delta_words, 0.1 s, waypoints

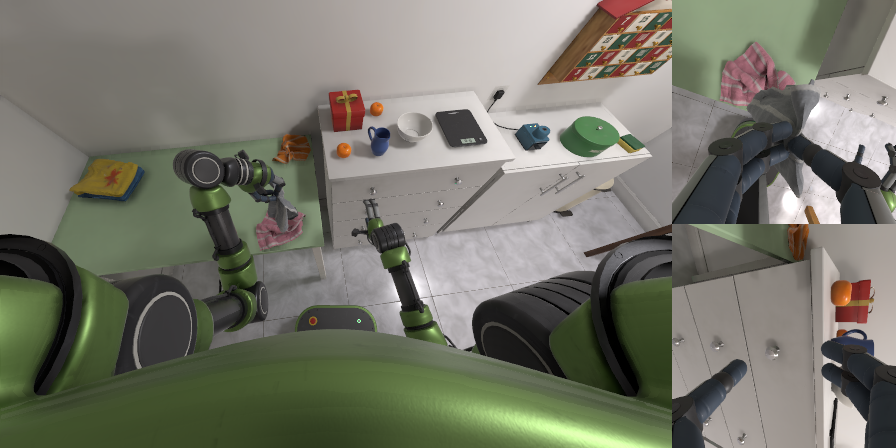R 120 742 409, -13 42 90, -5 -91 42, 69, tips 0 -44 146, 12 42 147, -12 43 147. L -191 561 369, 9 97 20, 90 -17 41, 0, tips 0 11 145, 12 -1 146, -12 -2 146. Base. Head 0 64. Camera 1683, 0 90 43, 100 0 0

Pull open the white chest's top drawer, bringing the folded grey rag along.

R left 2 tipaway 0 open 1t500500500i500500500m500500500 L left 2 away 1 tipaway 0 open 1t500482491i500513493m500513493 B487434489 E504499
